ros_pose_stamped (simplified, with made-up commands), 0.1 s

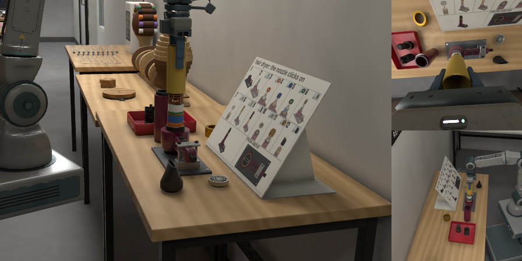R 441 -141 262, -1 0 -100, -36 -93 0, 52. Base. Camera -388 -1275 471, 60 75 -27, 79 -62 3
pose: {position: {x: 0.4410, y: -0.1408, z: 0.2619}, orientation: {x: 0.983, y: -0.182, z: -0.003, w: 0.002}}
gripper: {position: 0.0517}
base: {forward: 0.0000, left: 0.0000, turn_left: 0.000}

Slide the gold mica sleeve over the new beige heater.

pose: {position: {x: 0.4413, y: -0.1408, z: 0.2342}, orientation: {x: 0.983, y: -0.182, z: -0.002, w: 0.001}}
gripper: {position: 0.0480}
base: {forward: 0.0001, left: 0.0000, turn_left: 0.000}
